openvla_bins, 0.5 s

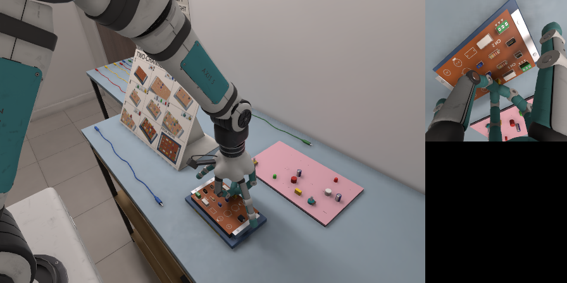R 57 137 729, 7 79 61, 77 -43 46, 0, tips 0 -6 133, 106 -34 135, 6 5 133, -6 4 133, -107 -35 134. Base. Camera 1403, -7 -79 -61

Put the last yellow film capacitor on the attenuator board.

127 113 117 128 128 128 13 128 121 128 132 126 124 132 134 128 123 135 128 124 127 125 128 128 128
